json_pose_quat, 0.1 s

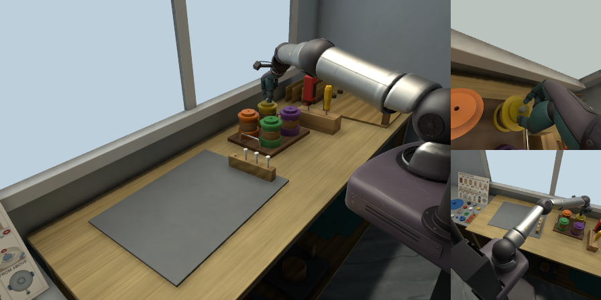R 830 -169 146, 0 0 -100, 98 -22 0, 17, tips 15 25 125, 15 69 126, 7 44 67, -10 42 60, -22 41 55. Base. Camera -215 655 645, 76 -43 -49, -52 -85 -5
{"arm": {"position": [0.830, -0.169, 0.146], "rotation": [0.000, 0.782, 0.624, 0.002], "gripper": 0.017, "thumb": [0.015, 0.025, 0.125], "index": [0.015, 0.069, 0.126], "middle": [0.007, 0.044, 0.067], "ring": [-0.010, 0.042, 0.060], "little": [-0.022, 0.041, 0.055]}, "base": [0.000, 0.000, 0.000]}

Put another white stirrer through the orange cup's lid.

{"arm": {"position": [0.815, -0.151, 0.174], "gripper": 0.016, "index": [0.015, 0.068, 0.126], "middle": [0.007, 0.044, 0.070], "ring": [-0.010, 0.040, 0.064], "little": [-0.022, 0.041, 0.057]}}
